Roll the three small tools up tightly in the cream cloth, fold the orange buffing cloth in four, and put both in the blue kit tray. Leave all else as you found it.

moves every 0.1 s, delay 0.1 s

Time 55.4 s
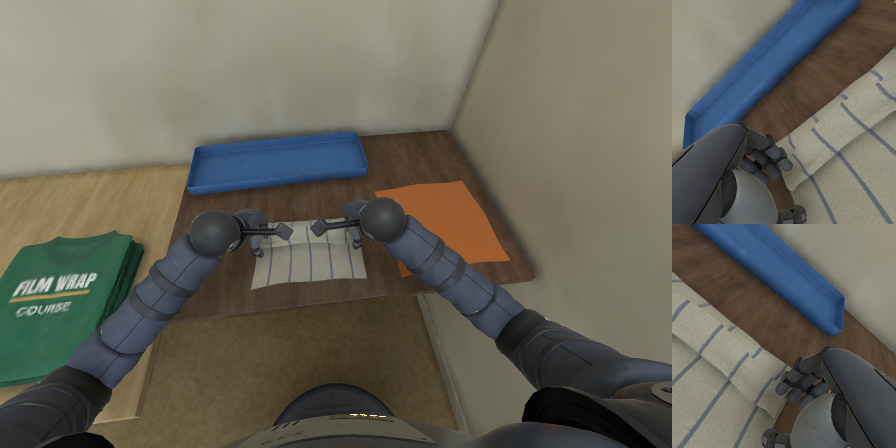C553 R511637339500600500484500599037t515521624i521573625m504573626r487574622l472576609e579621278 L456638334500600500502500400037t515479624i521427626m504427626r487427622l473424610e403619257 E495553

R502508476 L502508476499501500500
R501507489 L501506488
L501503497
L500501501500500500500
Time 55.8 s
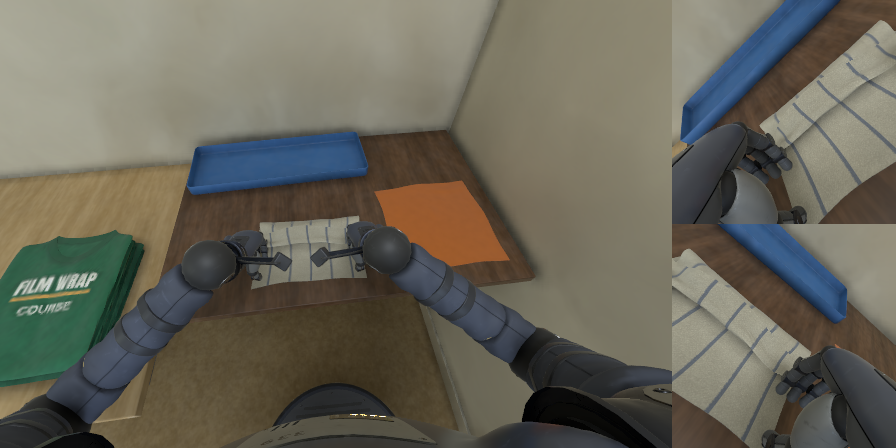C553 R512640329500600500485500599038t515521624i521573625m504573626r487574622l472576609e582623272 L457640324500600500501500400038t515480624i521427626m504427626r487427622l473424610e400620249 E495553

R500500500
R500501499 L500501500
R500506499500501500500 L500507500
R500513499 L500513501500501500500
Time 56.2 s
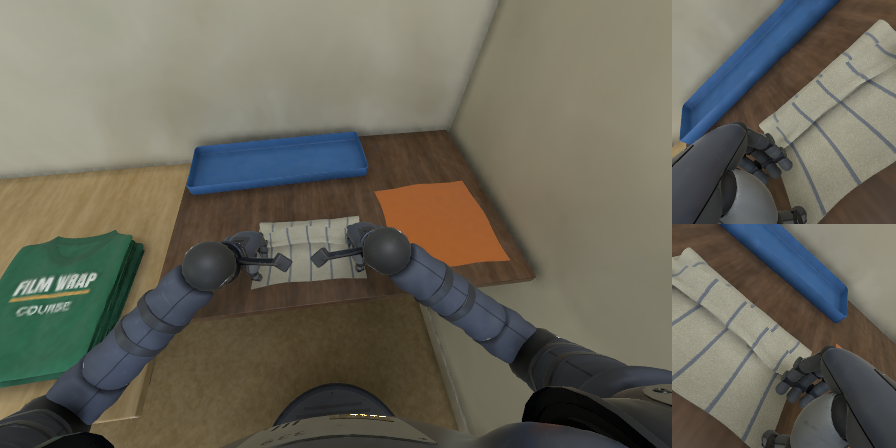C553 R512640328500600500485500599038t515521624i521573625m504573626r487574622l472576609e582623271 L457640324500600500501500400038t515480624i521427626m504427626r487427622l473424610e400620248 E495553

R499516499500501500500 L499516501
R500516500 L499516500500501500500
R500513500 L500513500
R500509500 L500509500
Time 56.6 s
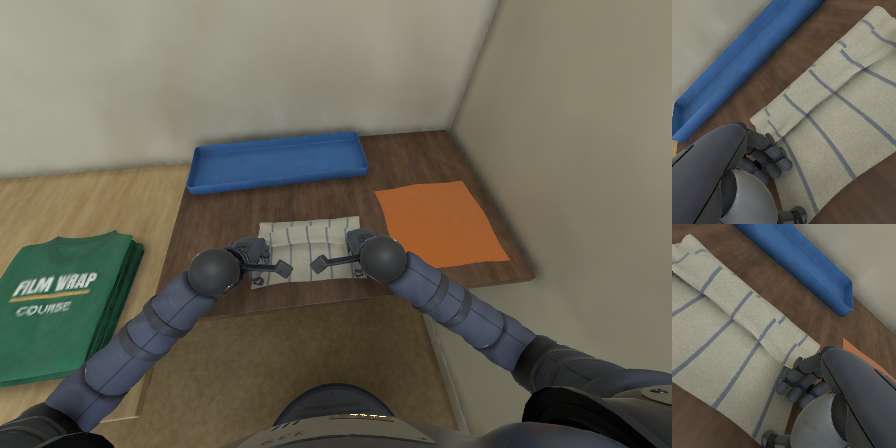C553 R512646328501600500486500599038t515521624i521573625m504574626r487574622l472576609e583624268 L457647324500600500500500400038t515480624i521427626m504427626r487427622l473424610e399620246 E495553

R500505500
hold
L500504500
Rt500504500i500496500m500496500r500495500l500495500 Lt500496500i500505500m500504500r500505500l500502500
Rm500495500r500494500 Lt500495500i500505500m500505500l500503500
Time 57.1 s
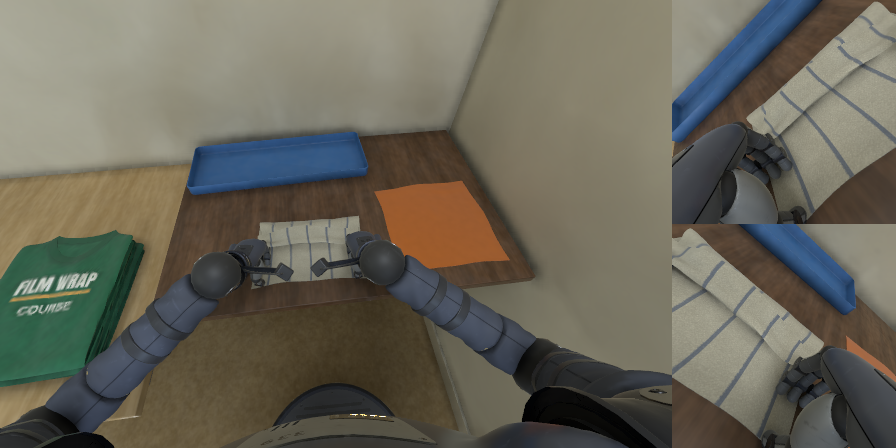C553 R511648329500600500486500599038t515520624i521573625m504573625r487574622l472576609e583624268 L456648324500600501500501400038t515480624i521427626m504427625r487427622l473424610e400620245 E495553

Rt500505500i500495500m500495500r500494500l501495500 Li500506500m500505500r500505500
Ri500495500m500495500r500494500l501495500 Lt500496500i500506500m500505500r500505500l500503500
R501503500500501500500t500504500i500495500m500495500r500494500l500495500 Lt500496500i500506500m500505500r500505500l500504500
Rt500504500i500495500m500495500r500494500l500495500 Lt500496500i500506500m500505500r500506500
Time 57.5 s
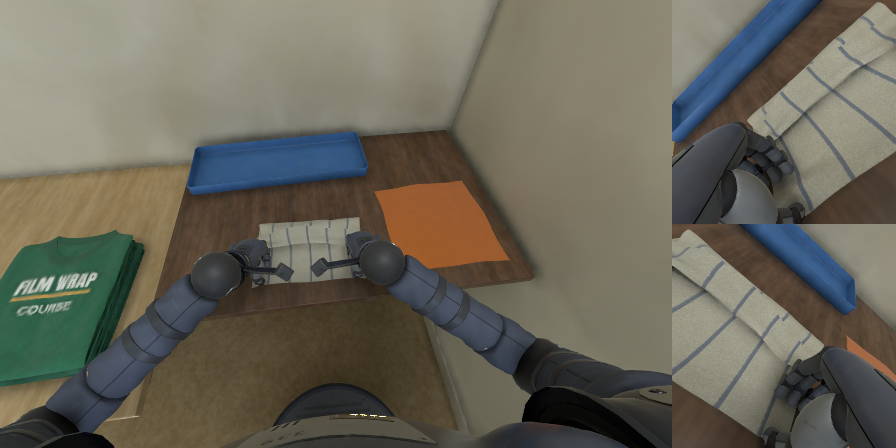C553 R511648329500600500486500599029t515524624i521568625m504568625r487567622l473570609e583624268 L457648324500600501500501400028t515476624i521432626m504433625r487433622l473427610e399620245 E495553

Rt500504500i500495500m500495500r500494500l500495500 Lt500496500i500506500m500505500r500506500l500504500
Rt500505500i500495500m500495500r500494500l500495500 Lt500496500i500506500m500505500r500506500l500505500
Rt500505500i500495500m500495500r500494499l500495500 Lt500496500i500506500m500505500r500506500l500505500
Rt500505500i500495500m500495500r500494499l500495500 Lt500496500i500507500m500505500r500506500l500506500
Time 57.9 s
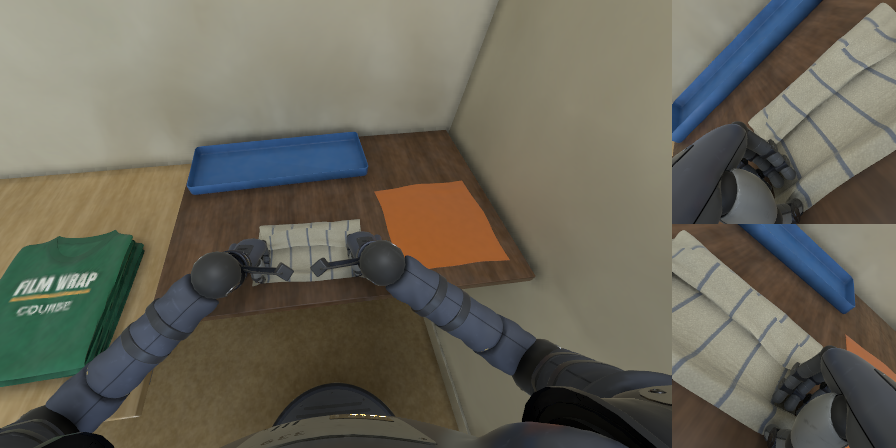C553 R511648328500600500487500599020t515527624i521562625m504561625r487559622l472563609e583624268 L457648324500600501500501400017t515472624i521439626m504439625r487440622l473433610e399620245 E495553

Rt500505500i500495500m500495500r500494500l500495500 Lt500495500i500507499m500505500r500506500l500506500
Rt500505500i500494500m500495500r500495500l500495500 Lt500495500i500507499m500505500r500506500l500506500
Rt501505500i500494500m500495500r500495500l500495500 Lt500495500i500506499m500505500r500506500l500506499
Rt501506500i500494500m500495500r500495500l500495500 Lt500495500i500505499m500505500r500505500l500506499
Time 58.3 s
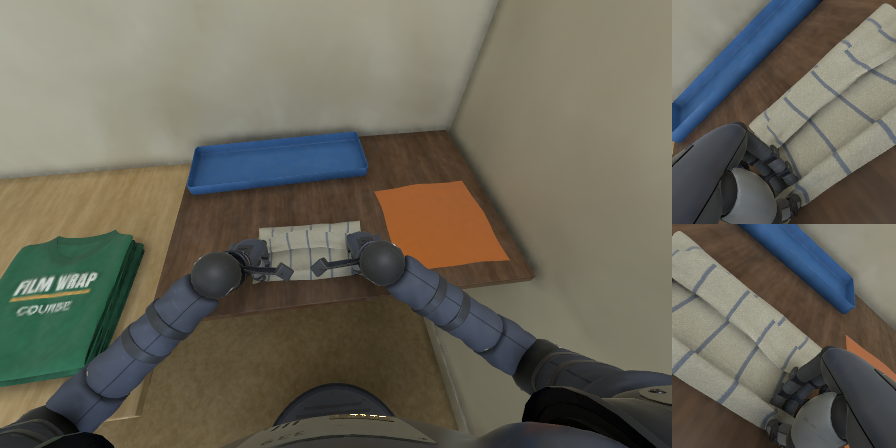C553 R511648328500600500487500599008t514532624i521555626m504555625r487551622l472557609e583624268 L457648324500600501499501400005t515467624i521447625m504446625r487448622l472440610e400620245 E495553

R500504501t500506500i500494499m500495500l500495500 Lt500494500i500505499m500505500l500506500
Rt500506500i500495499m500495500l501495500 Lt500497499i500503499m500501499l500506500
Rt501506498m500498499 Lt501487496i499508497m500503498l500505500
Rt502517494i499490496m501495497 Lt503477492i498513495m501506497
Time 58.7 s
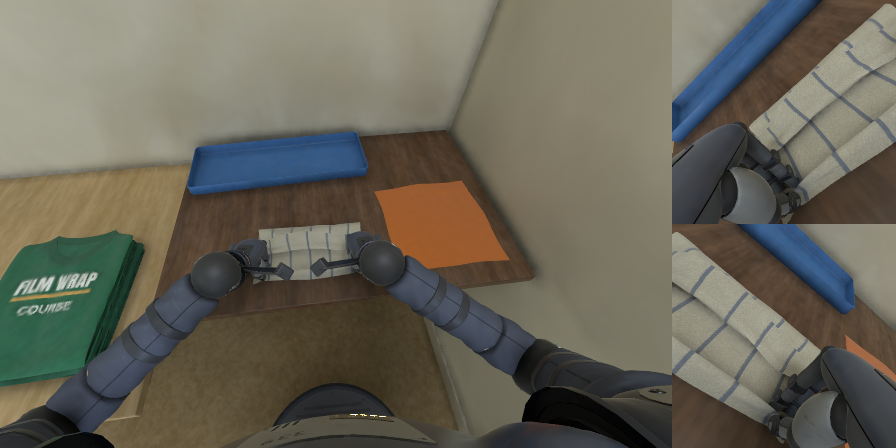C553 R511648329500600500487500599000t514536625i522551626m504550626r487547622l472550609e583624268 L457648324500600500499500400000t515465625i522449626m504450625r487453622l472448609e400620246 E495553

Rt503526490i498485494m501493497 Lt504471488i498514494m501508497
Rt504528488i497484493m501492496
hold
Ri495487494
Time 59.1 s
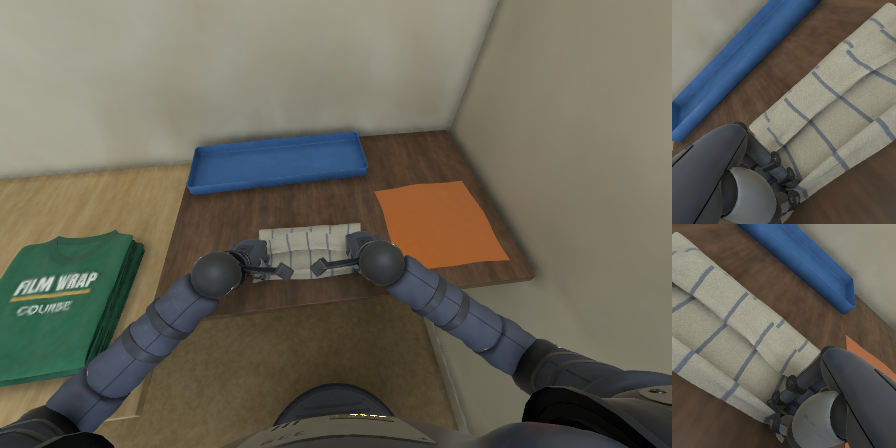C553 R511648329500600500487500599000t515538624i525548625m504550626r487547622l473548609e583624268 L457648324500600500499500400000t515463624i523451625m504452625r487453622l472451609e400620246 E495553

hold
Ri497485493
hold
R501502501 L499502501
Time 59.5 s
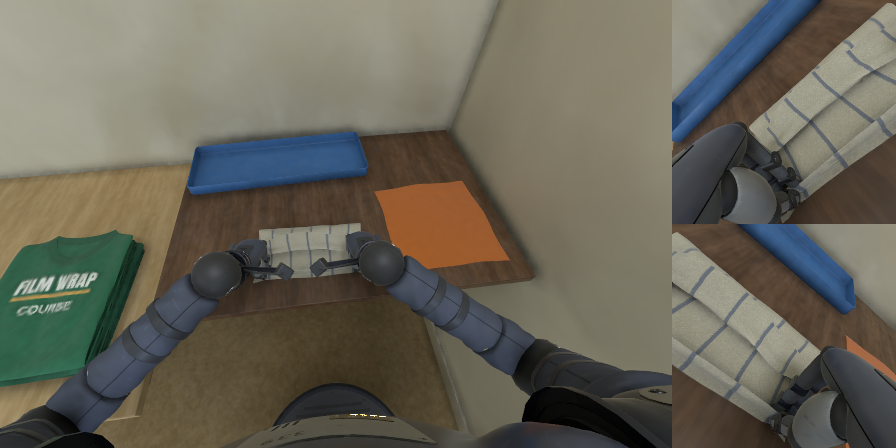C553 R511648329500600500487500599000t513539624i518550625m504550625r487547622l473548609e583624268 L457648324500600500499500400000t516463624i524452625m504452625r487453622l472451609e400620245 E495553

R501495503 L499495503
R501486505 L499486505e498496511
R500480508 L499480508
R499480509 L499480509
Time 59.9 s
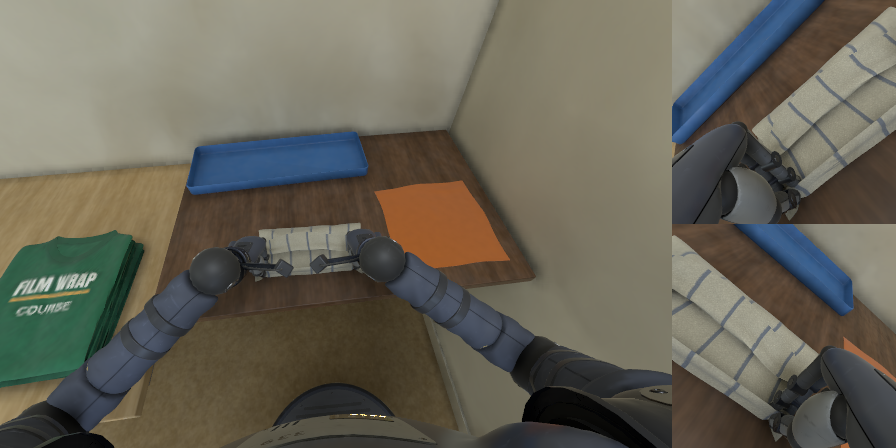C553 R511645329500600500487500599000t514539624i522549625m504550626r487547622l473548609e582624269 L457645325500600500499500400000t516462624i524451625m504452625r487453622l472451609e399620247 E495553

R500488506 L499488506
R501496502
hold
L500500499
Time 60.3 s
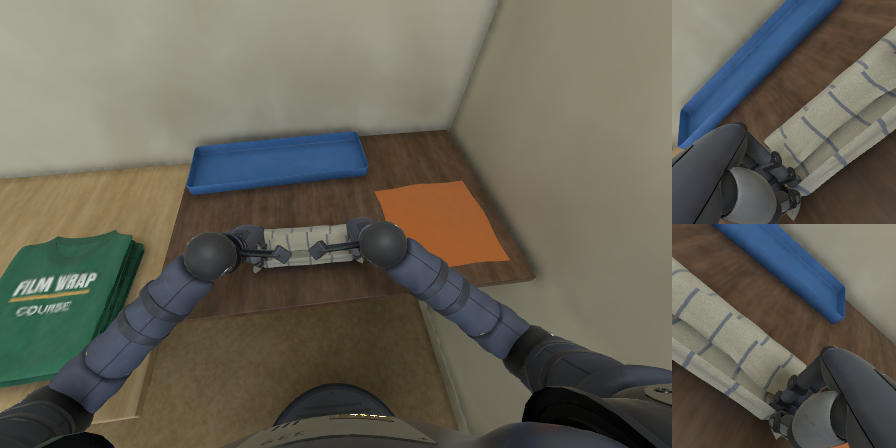C553 R511640332500600500487500599000t514539624i522549625m504550626r487547622l473548609e580623272 L456640327500600500500500400000t516462624i524451625m504452625r487453622l472451609e400619251 E495553

hold
hold
R500500501 L500499501
R500496507 L499496508
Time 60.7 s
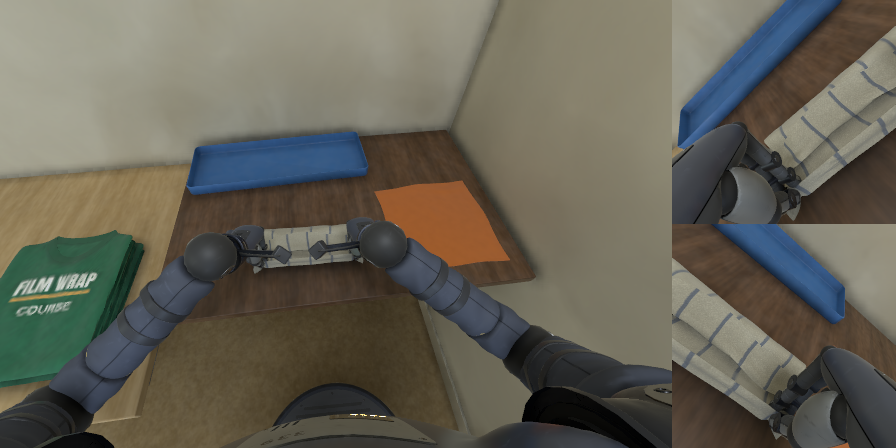C553 R511640332500600500487500599000t514539624i522549625m504550626r487547622l473548609e580623273 L456640327500600500500500400000t516462624i524451625m504452625r487453622l472451609e400619251 E495553

R500491515 L499492515
R499488521 L498488520
R498487523 L498486524
R499488528e494490521 L498488528
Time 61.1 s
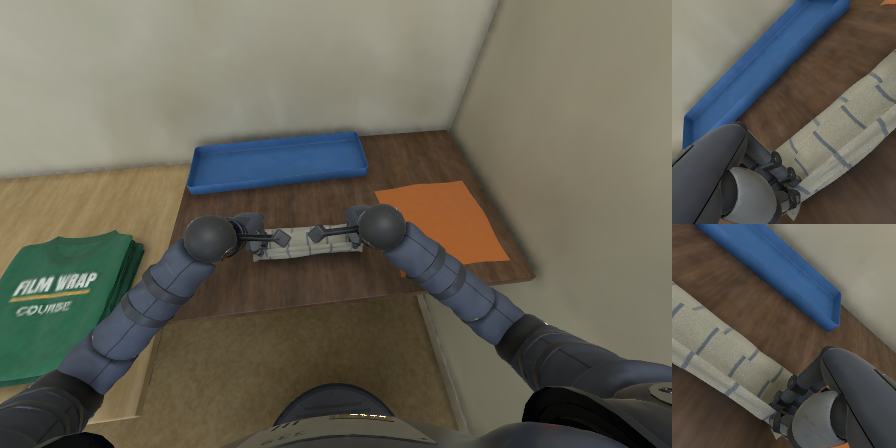C553 R511636339500600500487500599000t514539624i522549625m504550626r487547622l473548609e578621277 L456636334500600500500500400000t516462624i524451625m504452625r487453622l472451609e401618257 E495553

R499493532 L497493532
R498502534 L497502534
R498511533 L497511533
R499515529 L498515528
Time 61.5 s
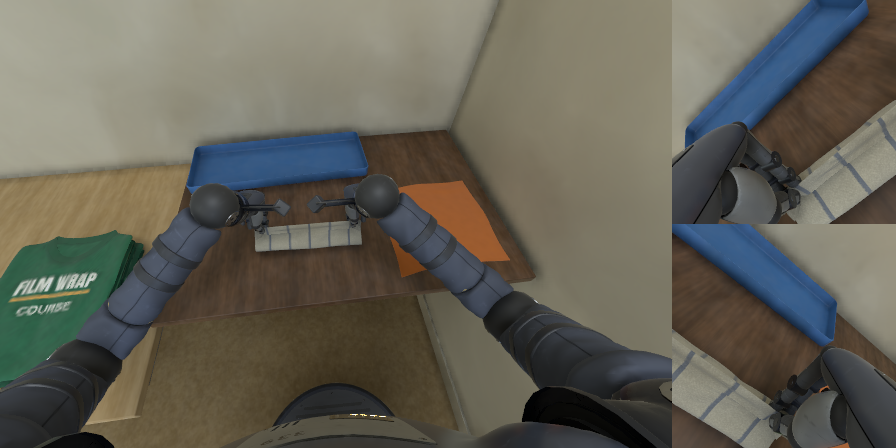C553 R510634353501600500487500599000t514539624i522549625m504550626r487547622l473548609e575617285 L455634349500600500500500400000t516462624i524451625m504452625r487453622l472451609e405616266 E495553

R499516523 L498516523
R500518516 L499518516
R500518510 L499518509
R500515505 L499515505
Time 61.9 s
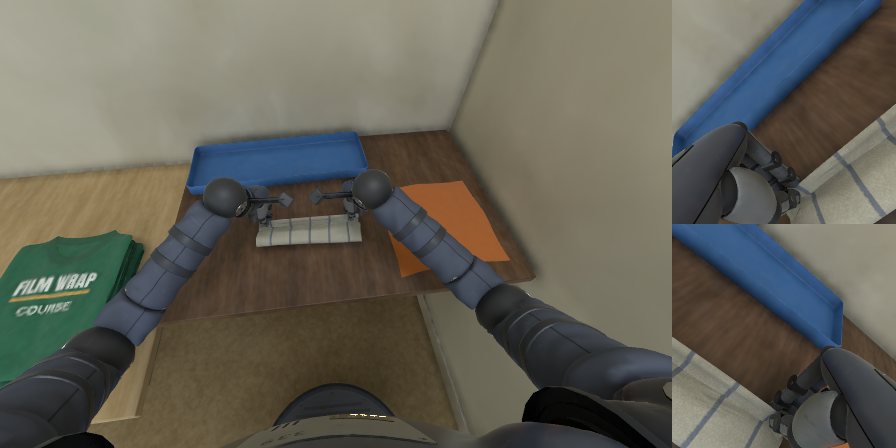C553 R509641361500600500487501599000t514539624i522549625m504550626r487547622l473548609e572616288 L455641357500600499500499400000t516462624i524452625m504452625r487453622l472451609e409615270 E495553

R500512502t504526489i498485493m500492496r500501500l500501500 L499512503
R501508500t503518492i499492496m500497497r500505500l499505500 Lt501481492i497508496m500501498r500496500l499496501
Rt502502498i500505499m500508499r500509500l498512501 L500503499t500497498i498495500m500490500r500488500l499489501
Rt501490500i500514500m501511500r500520502l499517500 Lt499509500i497489500m500487500r500484500l500485500
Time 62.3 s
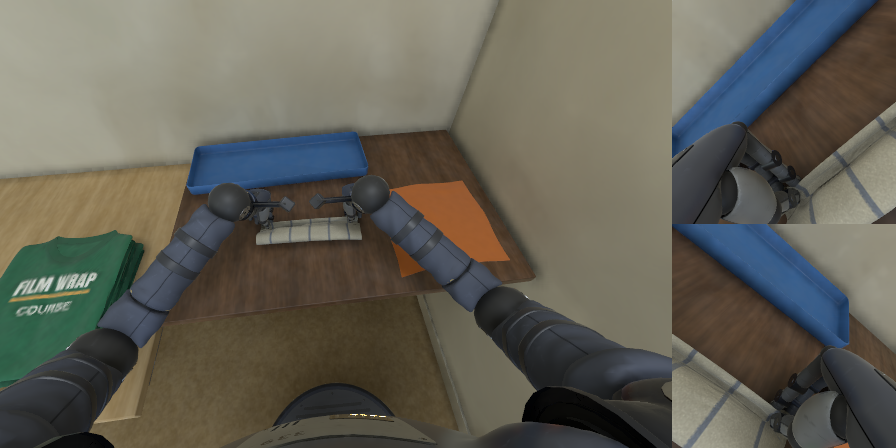C553 R509646363500600500487500599000t514540624i521551625m504551625r487549622l472551609e571617287 L454646359500600500500500400000t516461624i524450626m504451624r487451622l471449610e410616270 E495553

Rt501487501i499516501m500513501r500514501l500511500 Lt499512501i498484501m500487501r501490500
Ri500512500r500508499l501506499 Lt500512501i498487500m500489501r500492500
Rt500496501i500504500r500502499l501504500 Lt500505501i499494500m500494501l501495500
Rt500499500r500501499 Lt500501500i500499499m500498500
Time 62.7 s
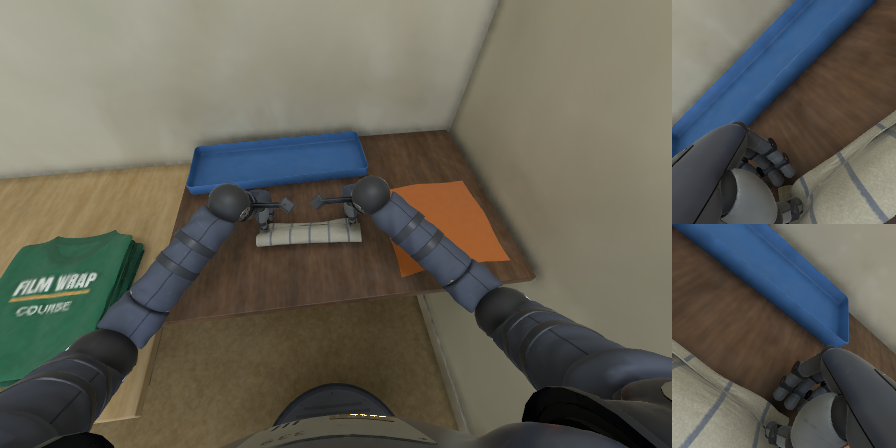C553 R510646363501600500487500599023t515528624i521566625m504565626r487565622l472565609e572617287 L454646359500600500500500400022t515472624i521434626m504435625r488436622l472435609e409616270 E495553

Ri500499500 L500500500
Ri500499500
hold
hold
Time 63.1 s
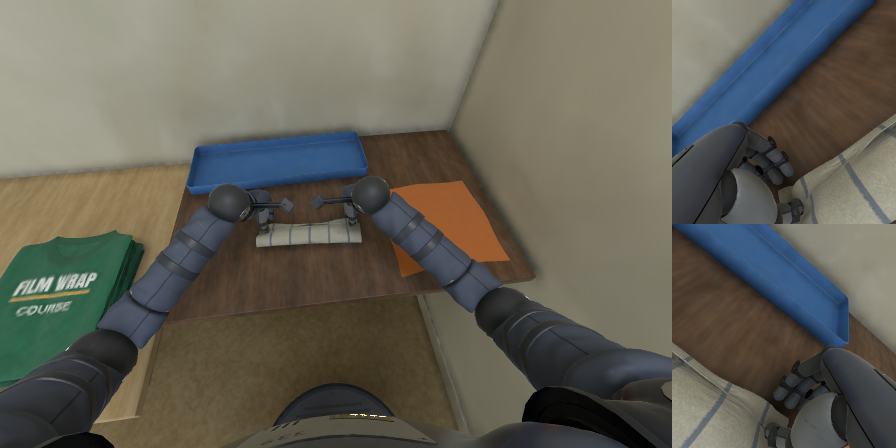C553 R510646363500600500487500599023t515528624i521566625m504565626r487566621l472568610e572617287 L454646359500600500500500400022t515472624i521434625m504435625r487434622l473432609e409616270 E495553

hold
hold
hold
hold
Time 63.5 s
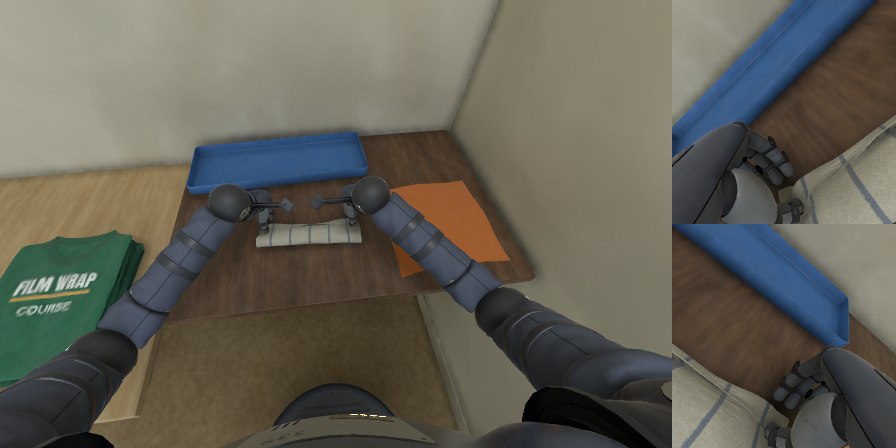C553 R510646363500600500487500599023t515528624i521566625m504565626r487566621l472568610e572617287 L454646359500600500500500400022t515472624i521434625m504435625r487434622l473432609e409616270 E495553

R500498500 L500498500
R500491500 L500491500
R501483501t500496500i500504500m500504500r500504500l500504500 L501484499t500504500i500496500m500496500r500495500l500496500
R511478502t500490500i500510500m500510500r500510500l500510500 L506482498t500513500i500488500m500487500r500487500l500487500
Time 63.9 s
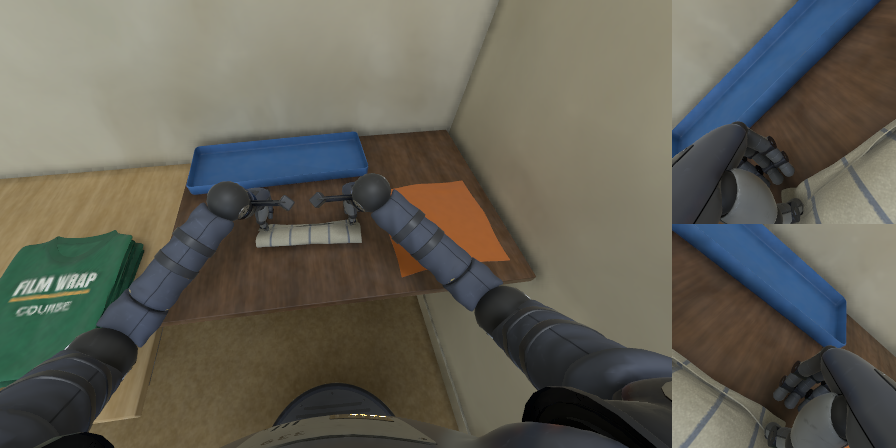C553 R510643363500600500487500599023t515528624i521566625m504566626r487566621l472568610e572617287 L454643359500600500500500400023t515472624i521434625m504435625r487434622l473432609e409616270 E495553

R524476504500502500500t500491500 L512484497500501500500t500520500i500480500m500481500r500480500l499480500
R536477507e524490503 L519487496t500517500i500483500m500484500l500486500
R544482508499502500500e530489500 L524488495m500490500r500491499l501494499
R547487508499503500500 L527491493i500497500l501497499
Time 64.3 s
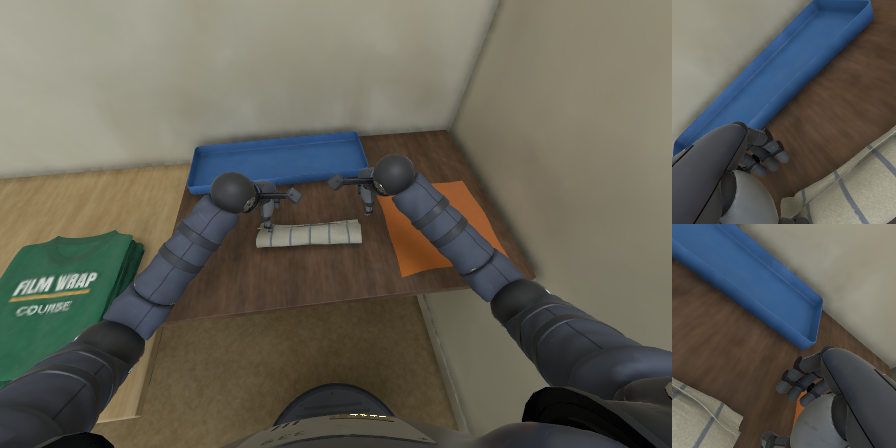C553 R522633365500600500489500599042t515519624i521575626m504575626r487575621l472578610e578614289 L461637357500600500499500400062t515491625i521414625m504415625r487414622l472413610e412615273 E495553

R545491508 L529494493
R537493507500502500500 L529498493500501500500e515501507
R527495505 L528499493
R514498502500501500500 L525500493
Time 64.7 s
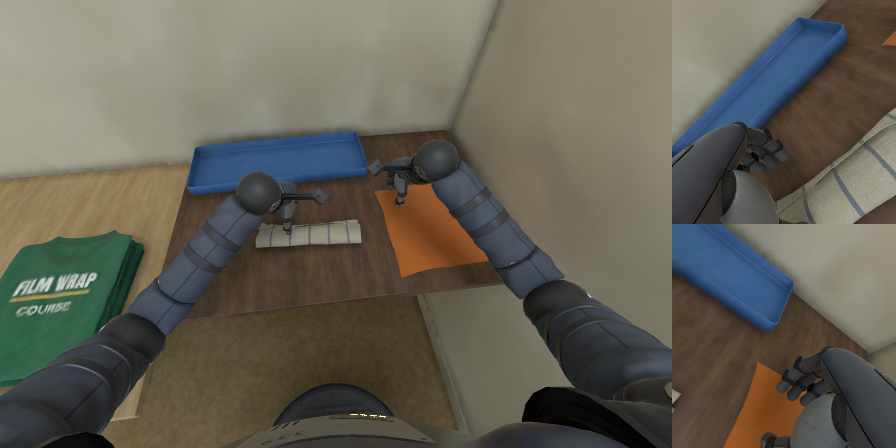C553 R539629369500600500493500600042t515518624i521575626m504575626r487576621l472578610e589610287 L473635354500600500498500400066t515494624i521413625m504413625r487413621l473410609e418616276 E495553

R504499501500501500500 L521500495500501500500
R500499500 L517500496
L512500497
L507500498
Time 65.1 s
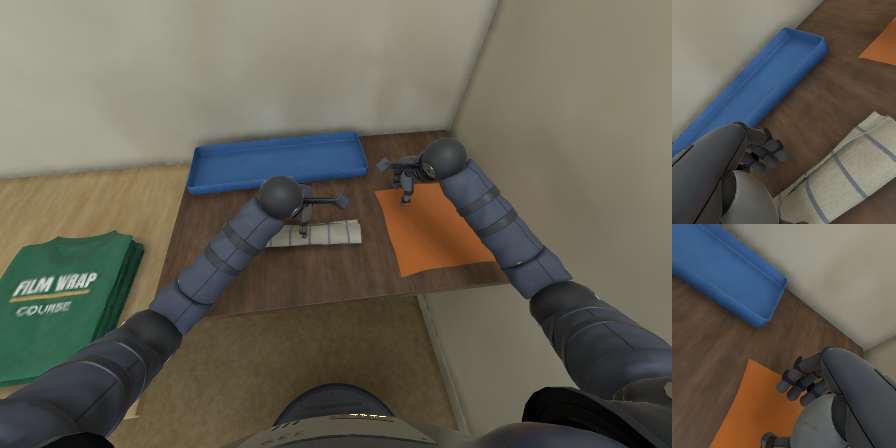C553 R542629369500600500494500600042t515518624i521575626m504575626r487576621l472578610e591609286 L482635352500600500497500400066t515494624i521413625m504413625r487413621l473410609e425617278 E495553

hold
hold
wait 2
L500510500501501500500t500504500i500497500m500496500r500496500l500497499
R500500500 L501520500502502500500
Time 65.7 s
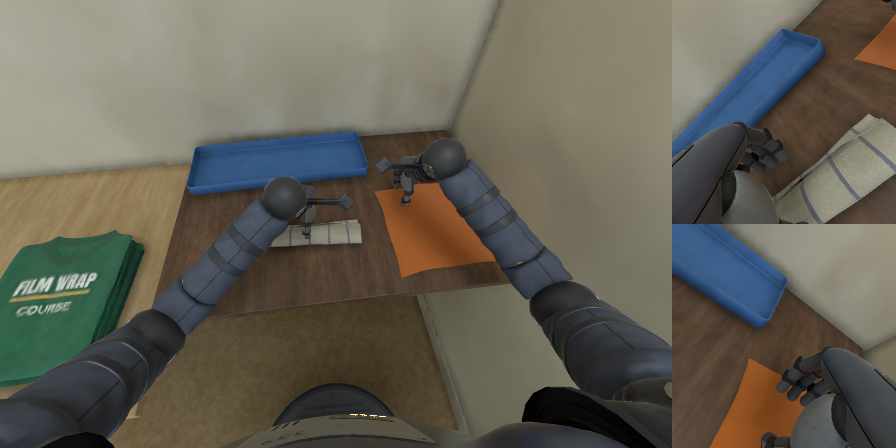C553 R542629369500600500494500600042t515518624i521575626m504575626r487576621l472578610e591609286 L483635352500600500497500400066t515494624i521413625m504413625r487413621l473410609e426617278 E495553

L501526499503502500500t500503500
L500526499i500499500
L500522499
L500515500
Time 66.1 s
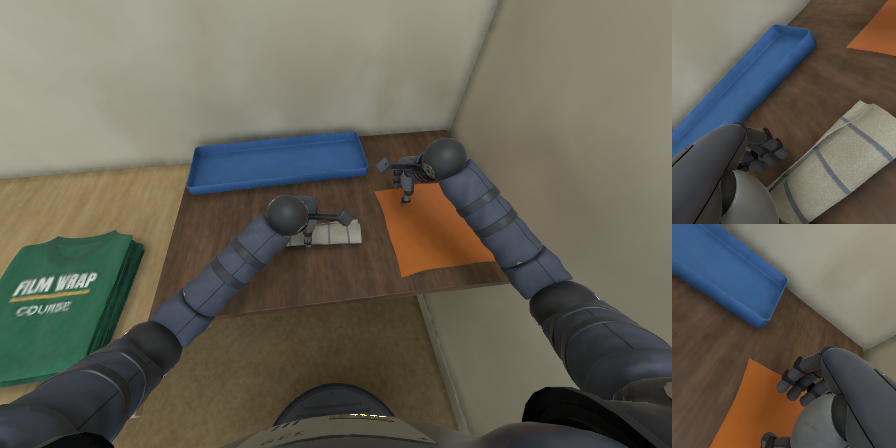C553 R542629369500600500494500600042t515518624i521575626m504575626r487576621l472578610e591609286 L483645352500600503495503400073t515497624i521410625m504409625r487409621l473407608e425620273 E495553

L500507500
hold
Lt500492500i500509500m500508500r500509500l500508501
Lt501488500i500512500m500512500r500513500l500511501
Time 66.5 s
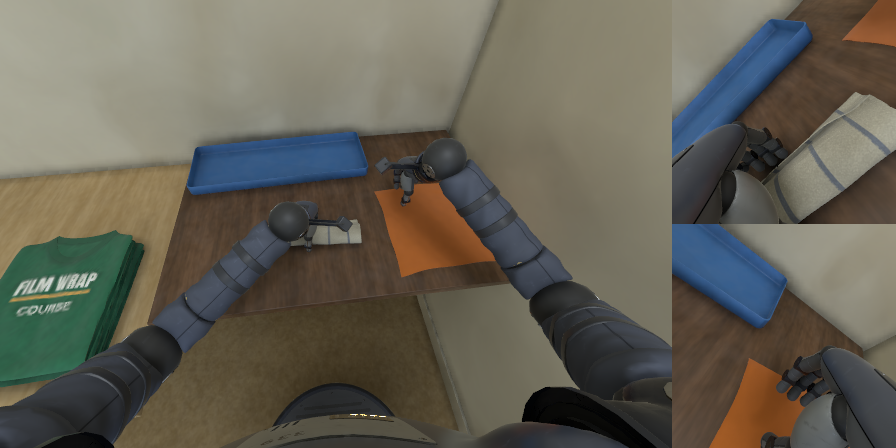C553 R542629369500600500494500600042t515518624i521575626m504575626r487576621l472578610e591609287 L483648352500600503495503400074t514498624i521410625m504409625r487409621l473407608e425621272 E495553

Lt501488500i500512500m500512500r500512500l500513501
L500503500t501487500i500512500m500512500r500512500l500512500
Lt500488500i500512500m500512500r500512500l500512500
Lt500488500i500512500m500512500r500512500l500511500
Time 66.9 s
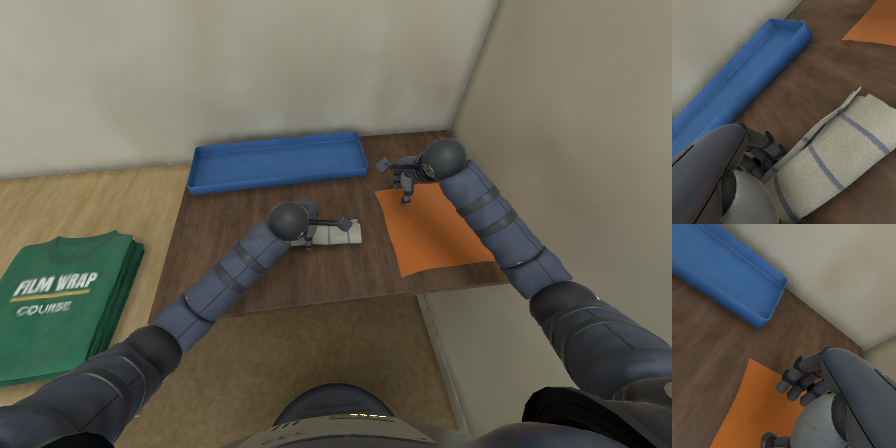C553 R542629369500600500494500600042t515518624i521575626m504575626r487576621l472578610e591609287 L484648352500600503494503400052t515491624i521424625m504423625r487424621l473422609e425621273 E495553

Lt500488500i500506500m500506500r500505500l500505500
L499504501501500500500t501488500i500504500m500505500r500503500l500503500
Lt501487500
Lt501486500
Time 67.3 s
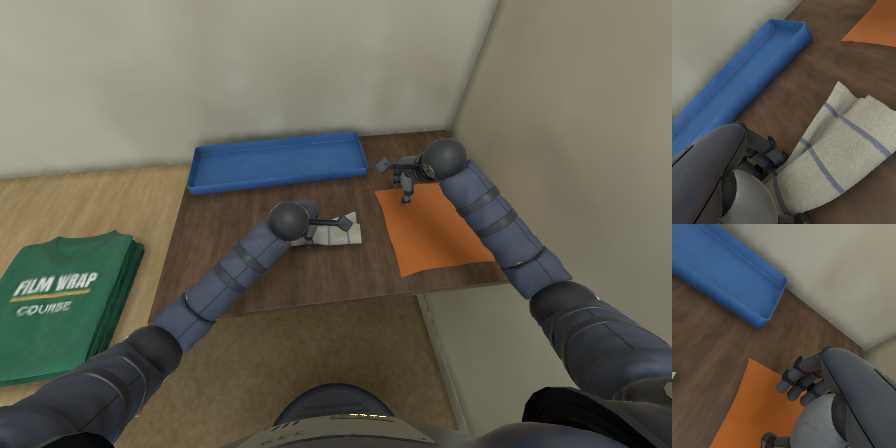C553 R542629369500600500494500600042t515518624i521575626m504575626r487576621l472578610e591609287 L484648352500600503494503400037t514485625i521432626m504434626r487434621l472432609e425621273 E495553

Lt501492499i500506499m500503499r500507500l500507500
Lt501487498i499510498m500506498r500509500l500508500
Lt501481496i499513497m500508497l500507500
Lt501481497m500507498r501504499
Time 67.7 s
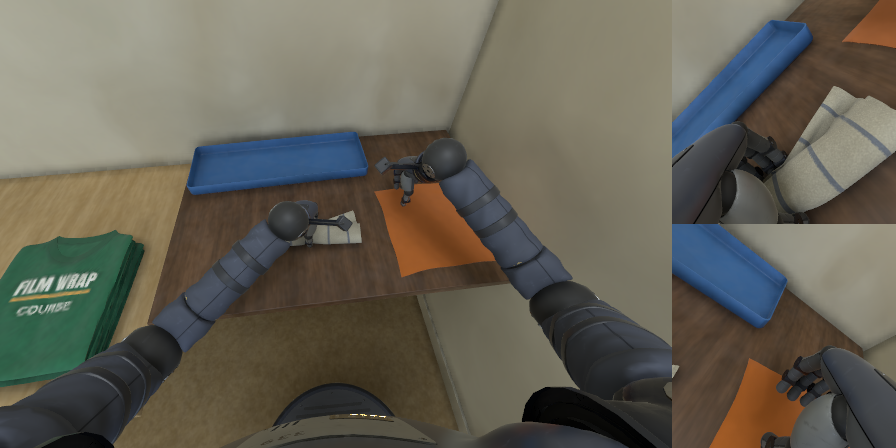C553 R542629369500600500494500600042t515518624i521575626m504575626r487576621l472578610e591609287 L484648352500600503494503400037t515485625i521432626m504433626r487435622l472437609e425621273 E495553

Lr501502499
Ll500502500
Lt500492499i500505499m500502500
Lr500501500l501502500
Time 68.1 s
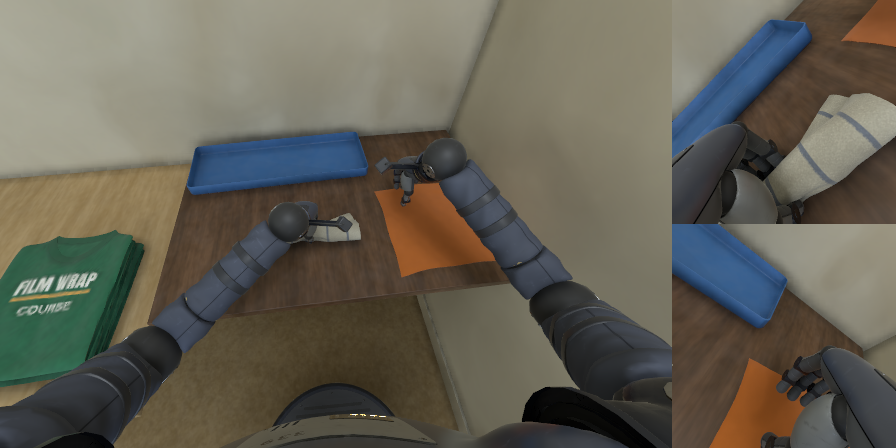C553 R542629369500600500494500600042t515518624i521575626m504575626r487576621l472578610e591609287 L484648352500600503494503400017t515473623i521441625m504441624r488442621l472441610e424621272 E495553

Lt500493499l501502500
Lt500494499m500502500l501503499
Lt500496499i500504499m500501500
L499498500t500498500i500503500
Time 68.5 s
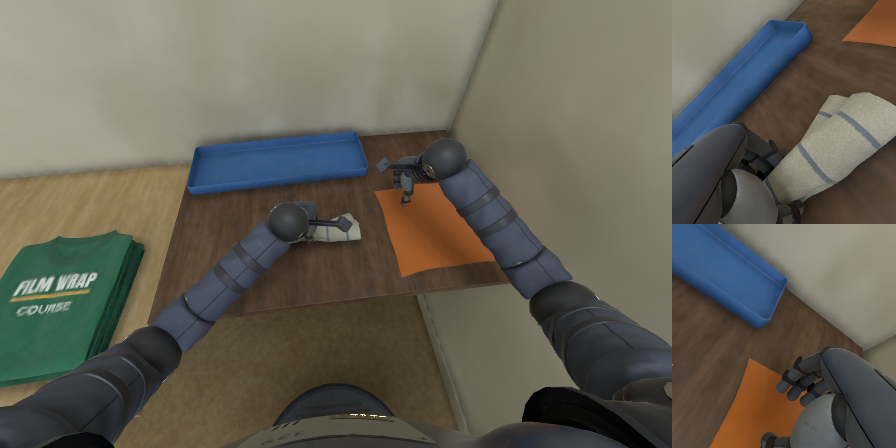C553 R542629369500600500494500600042t515518624i521575626m504575626r487576621l472578610e591609287 L484648352500600503494503400017t516473624i521441625m504442624r488442622l472443610e424621272 E495553

L499490499t500499500i500502500
L500478500500500500500
L499467500t499498500m500500501l500502500e499491514
L493464501499499500500
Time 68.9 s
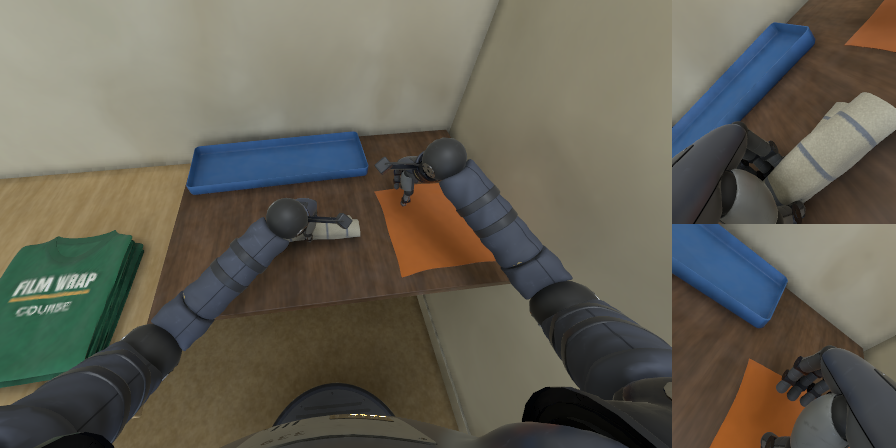C553 R542629369500600500494500600042t515518624i521575626m504575626r487576621l472578610e591609286 L483644352500600503494503400018t516475624i521441625m504442624r488442622l472444609e425620273 E495553

L482469502
L471479504498499500500i500502500m500501500
L464489505498499500500i500503500l501502500
L463498508499499500500
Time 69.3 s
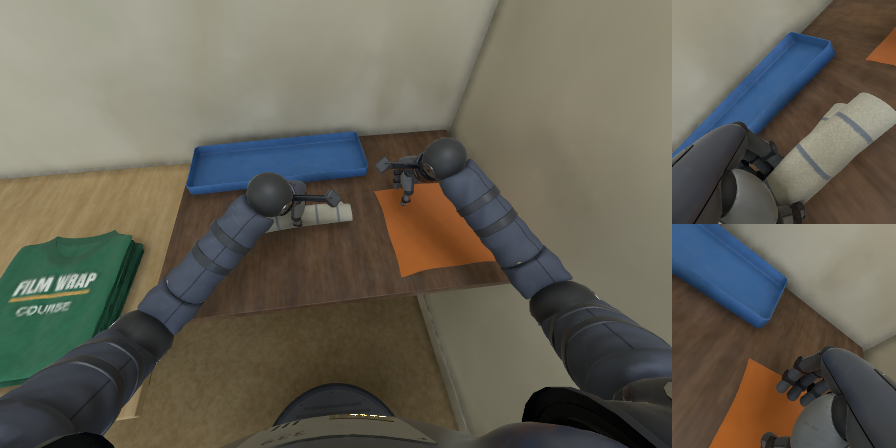C553 R542629369500600500494500600042t515518624i521575626m504575626r487576621l472578610e591609286 L476631353500600501496501400019t516476624i521441626m504442625r488443622l472445609e420616277 E495553

L466506514499499500500m500501500
L474511519t499496500
L485514523500499500500i500503499
L492515523m500501500l500502500
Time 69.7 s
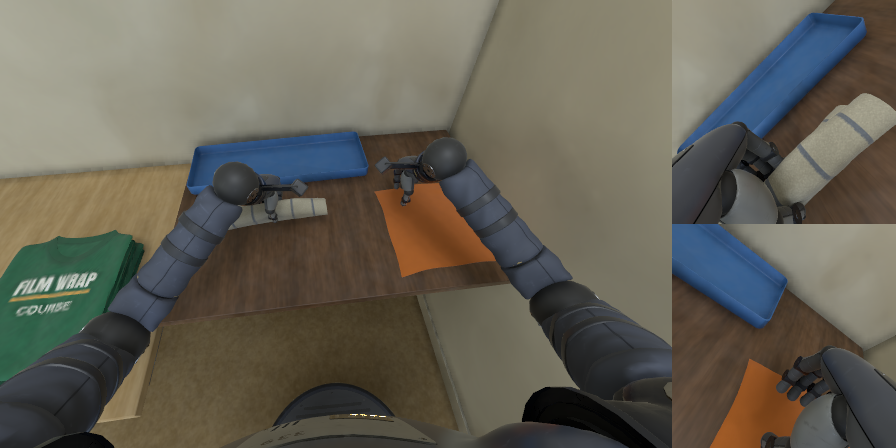C553 R542629369500600500494500600042t515518624i521575626m504575626r487576621l472578610e592609287 L462632359500600500497500400019t516476625i521441626m504444625r488443622l472446610e413614276 E495553

L496513520t500495499i500504499
L498512519m500501500
L498512519l501502499
L497513518
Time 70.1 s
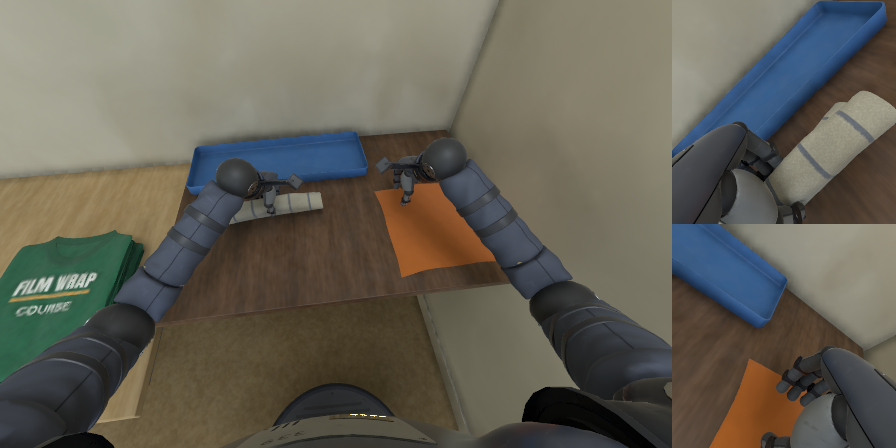C553 R542629369500600500494500600042t515518624i521575626m504575626r487576621l472578610e591609286 L459639368500600500498500400018t516476625i521442626m504444625r488443621l472447610e415612279 E495553

L498513517
L499513514
L499514507
L499511502t499496500i500501500m500498501r500497500l500498501
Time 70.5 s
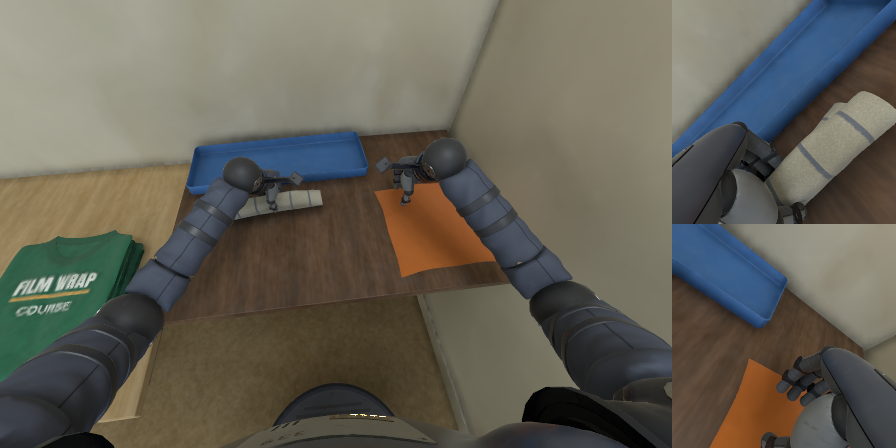C553 R542629369500600500494500600042t515518624i521575626m504575626r487576621l472578610e591609286 L458644375500600500498500400018t516477625i521442626m504445625r488443621l472447609e418611282 E495553

L500505500t499503500i500490501m500487501r500489501l498487502
Lt499510500i500483500m500481500r500478501l499476501
Lt499513499i500481499m500480499r500482500l500475500
Li500484498m500486499l501483499
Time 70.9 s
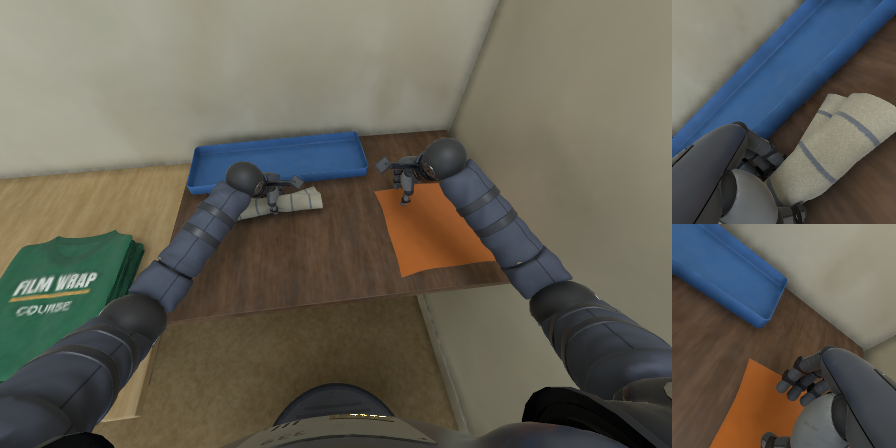C553 R542629369500600500494500600042t515518624i521575626m504575626r487576621l472578610e591609287 L458648376500600500498500400032t515480625i521433627m504433626r488431623l470434611e419612282 E495553

Li500490499m500490499r500493499l502489498
hold
Lm500497500r500496500l501497499
hold
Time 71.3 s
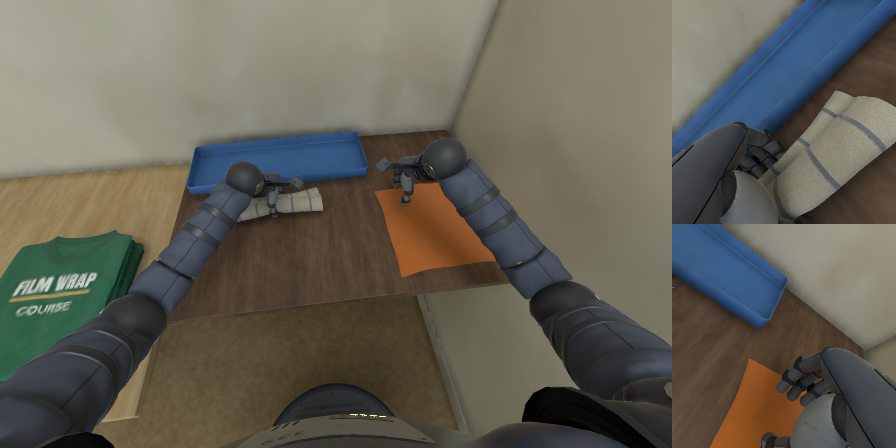C553 R542629369500600500494500600042t515518624i521575626m504575626r487576621l472578610e591609287 L458648376500600500498500400057t514489624i521417625m504417625r488418622l472415610e419612282 E495553

hold
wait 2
R508502502500492500500 L500489500
R516504504500484500500 L500478500
R522506506500481500500 L500472500e494490508
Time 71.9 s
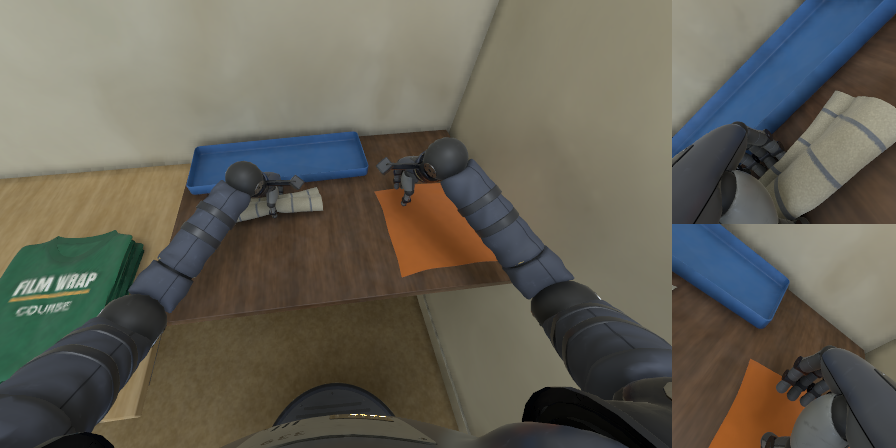C553 R543629369500600499489501599042t515518624i521575626m504575626r487576621l472578610e593609286 L458646376500600500498500400058t514490624i521417625m504416625r488416622l473414609e419611282 E495553

R522509506501481500500 L502471499t501495500i500505500m500504500r500504500l500504500
R518510505501482501500 L509476494500497500500t501494500m500505500r500505500l500505500
R512509503500483501500 L519484488500493500500t500494500i500505500m500505500r500505500l500504500
R507505501500489500500 L529490481500492500500t500496500i500504500m500505500r500505500l500504500
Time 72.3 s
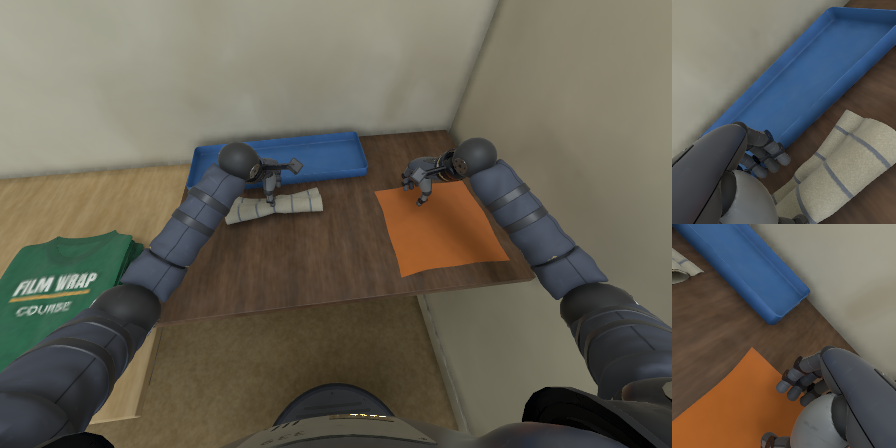C553 R552633372500600500461500592042t515518624i521575626m504575626r487576621l472578610e601605283 L460634375500600500500500400051t515486624i521420625m504420625r488419622l473418609e418608285 E495553

R503502500 L536494477499492500500t500497500i500502500m500501500
L539497475499492500500i500502500m500502500
L539499474500491501500t500498500
L540500473500491501500t500494500i500504500m500502500
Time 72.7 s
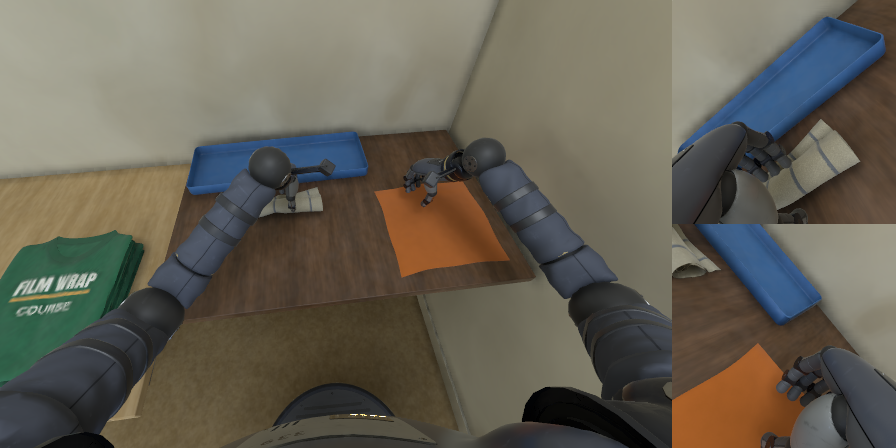C553 R553635372500600500452500588042t515518624i521575626m504575626r487576621l472578610e602604283 L474631366501600500512500401044t515482624i521424625m504423625r488424622l473421609e427612285 E495553

L540500474500492500500t500499500i500501500m500501500
L538503475500492500500t500502500
L535505478500492500500t500503500e526503497
L528508482499492500500i500499500e518500501
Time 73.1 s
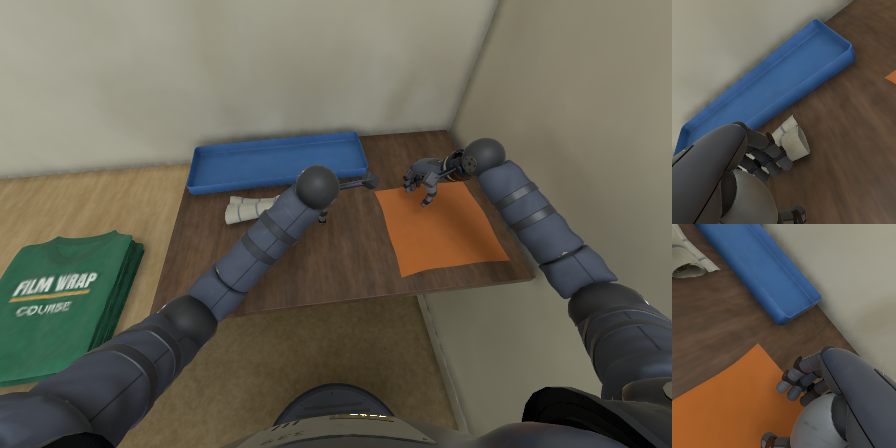C553 R553635372500600500452500588042t515518624i521575626m504575626r487576621l472578610e602604283 L492632354500600501526501403040t515480624i521426625m504425625r488424622l473422609e440616283 E495553

L519508487499493500500e511498503
L509505494500496500500e505498503
Le501498501
L500500500
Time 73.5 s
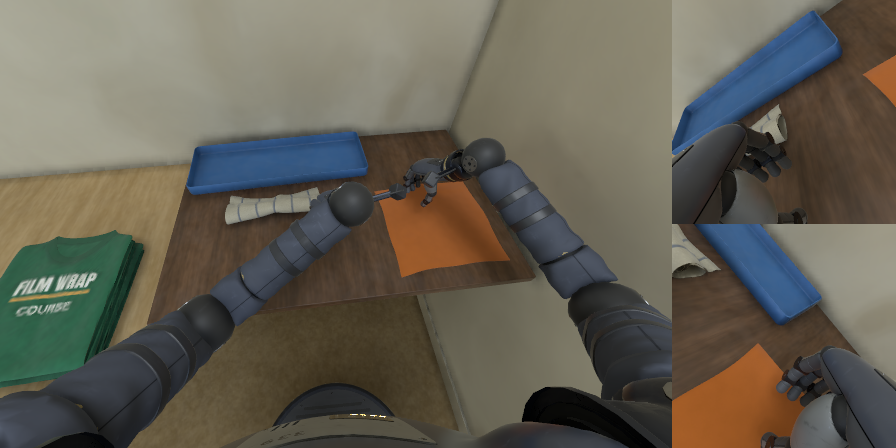C553 R553635372500600500452500588042t515518624i521575626m504575626r487576621l472578610e602604283 L500634348500600500535500406042t515482624i521425625m504425625r488424622l473422609e446615283 E495553

hold
hold
hold
Re495505500
Re484515498
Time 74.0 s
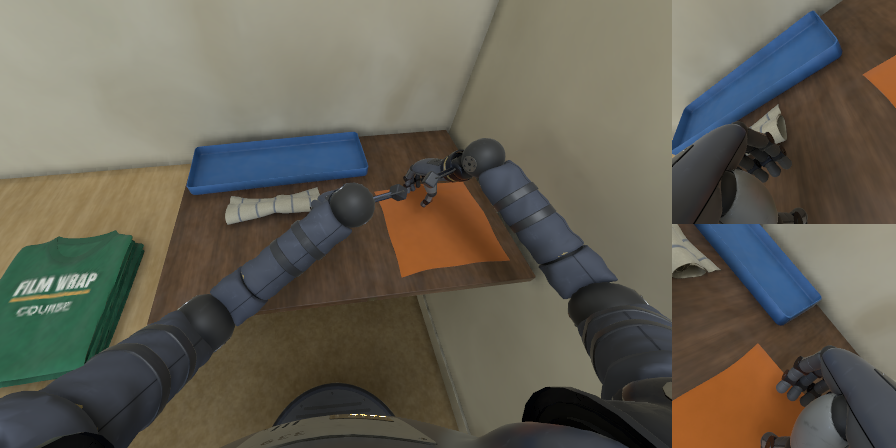C553 R553635372500600500452500588042t515518624i521575626m504575626r487576621l472578610e602604283 L501635348500600500535500406042t515482624i521425625m504425625r488424622l473422609e446615283 E495553

R499500500e475522497
Re471523497
Re469521498
Re467519498
